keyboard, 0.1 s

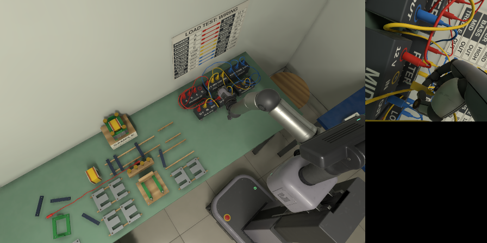R 258 1242 735, 40 51 76, -85 -10 51, 2, tips 14 27 91, 15 47 92, 5 38 53, -8 36 47. Base. Camera 1329, 1 92 40, 100 -1 0

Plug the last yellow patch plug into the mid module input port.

> x2
